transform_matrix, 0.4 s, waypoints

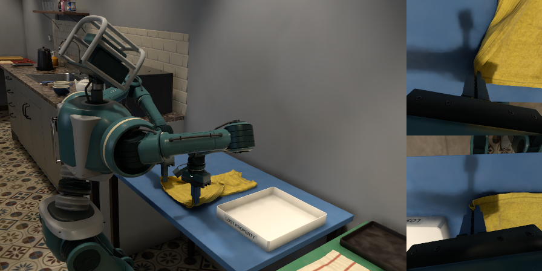R 342 -156 846, 1 -4 -100, -21 98 -4, 2. L 348 83 838, -1 -5 -100, -14 -99 5, 3. Base. Camera -407 -1133 1507, 59 75 -31, 79 -60 5
right matrix: -0.978 -0.207 0.006 0.342 -0.208 0.977 -0.042 -0.156 0.003 -0.042 -0.999 0.846; gripper: 0.002
left matrix: 0.991 -0.137 -0.009 0.348 -0.137 -0.989 -0.051 0.083 -0.002 0.051 -0.999 0.838; gripper: 0.003
base: 0.000 0.000 0.000

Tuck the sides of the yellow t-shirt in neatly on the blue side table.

right matrix: -0.988 -0.151 0.003 0.336 -0.150 0.977 -0.148 -0.141 0.019 -0.147 -0.989 0.855; gripper: 0.001
left matrix: 0.991 -0.137 -0.007 0.347 -0.136 -0.977 -0.164 0.084 0.015 0.164 -0.986 0.831; gripper: 0.001
